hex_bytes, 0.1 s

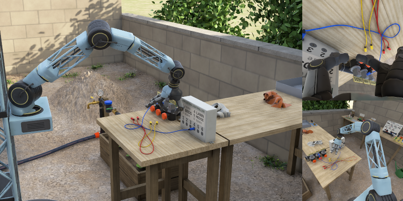R 102 764 2067, -11 96 27, -92 -20 35, 18, tips 0 -22 158, 30 125 157, 0 19 160, -30 125 157. Camera 883, 0 32 95, 100 0 0

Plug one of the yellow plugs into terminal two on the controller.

7818E389581B80C6AAE2D800800800800800800800800800800800800
